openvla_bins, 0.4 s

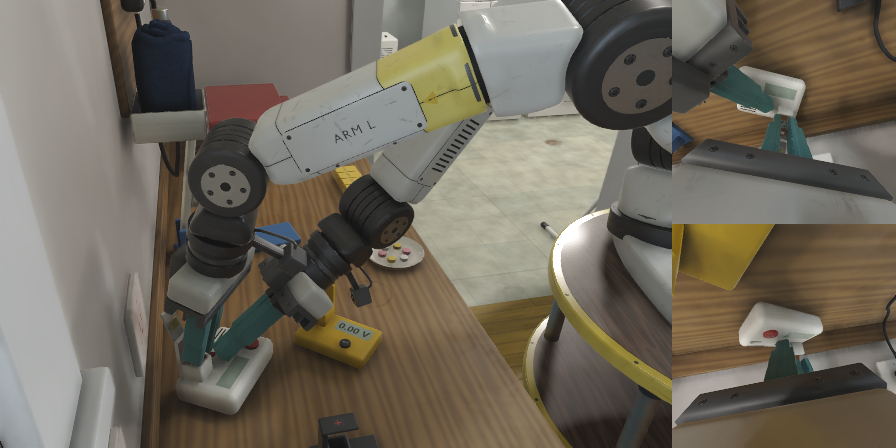R -142 159 726, -74 67 2, 41 47 -78, 0. L -167 150 683, -27 78 56, -32 48 -82, 12. Camera 1410, 2 -86 -51

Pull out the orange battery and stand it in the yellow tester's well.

128 128 128 128 128 128 0 129 112 118 128 128 128 0
